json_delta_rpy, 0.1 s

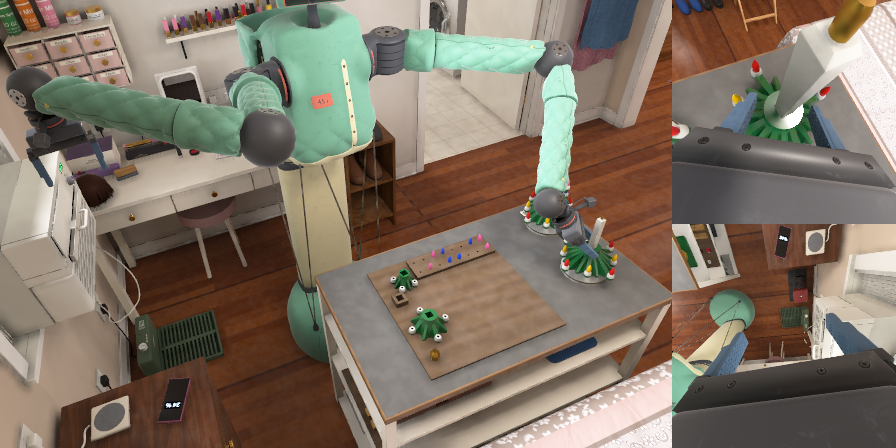R 290 -750 1394, 0 0 -100, 0 -100 0, 110. L 808 512 905, 49 51 -71, 73 -69 0, 72. Base. Camera 1425 -605 1977, -70 31 -65, 47 88 -9

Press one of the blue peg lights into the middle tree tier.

{"left": {"position": {"x": -5.6, "y": -6.0, "z": 7.7}}}
